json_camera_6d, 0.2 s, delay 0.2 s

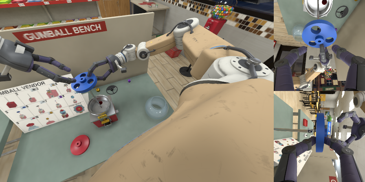R -202 -66 412, -71 61 -36, -6 -56 -83, 9, tips 0 -13 144, 0 13 146. L -251 -62 336, 44 23 87, -61 -63 48, 55, tips 0 36 146, 0 -36 146. Base. Head -44 53. Camera 665, 0 -60 -80
{"right": {"position": [-0.202, -0.066, 0.412], "rotation": [0.699, 0.567, -0.436, -0.062, -0.559, -0.827], "gripper": 0.009, "thumb": [0.000, -0.013, 0.144], "index": [0.000, 0.013, 0.146]}, "left": {"position": [-0.251, -0.062, 0.336], "rotation": [-0.656, 0.742, 0.139, -0.612, -0.631, 0.477], "gripper": 0.055, "thumb": [0.000, 0.036, 0.146], "index": [0.000, -0.036, 0.146]}, "base": [0.000, 0.000, 0.000], "head": [-0.776, 0.926]}

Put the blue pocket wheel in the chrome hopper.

{"right": {"position": [-0.201, -0.066, 0.411], "rotation": [0.700, 0.566, -0.435, -0.061, -0.560, -0.826], "gripper": 0.000, "thumb": [0.000, 0.006, 0.135], "index": [0.000, -0.019, 0.128]}, "left": {"position": [-0.248, -0.059, 0.345], "rotation": [-0.642, 0.749, 0.164, -0.612, -0.629, 0.479], "gripper": 0.049, "thumb": [0.000, 0.031, 0.146], "index": [0.000, -0.031, 0.146]}, "base": [0.000, 0.000, 0.000], "head": [-0.775, 0.926]}
